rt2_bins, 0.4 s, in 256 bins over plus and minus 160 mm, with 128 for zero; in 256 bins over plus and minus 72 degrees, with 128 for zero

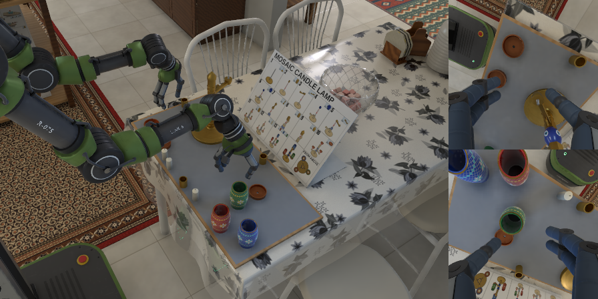R 633 -240 917, 0 1 -100, -56 83 1, 67, tips 0 -42 146, 12 42 147, -12 42 147. L 619 165 912, -8 -3 -100, 93 35 -9, 67, tips 0 42 145, 12 -42 147, -12 -41 147. Base. Camera 117 -923 1892, 39 57 -72, 84 -54 3

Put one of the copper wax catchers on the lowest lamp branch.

0 128 128 128 128 128 128 119 128 128 128 128 128 128 128 128 128 92 151 84 131 122 128 119 128 128 128 128 128 128 128 128 128 128 128 128
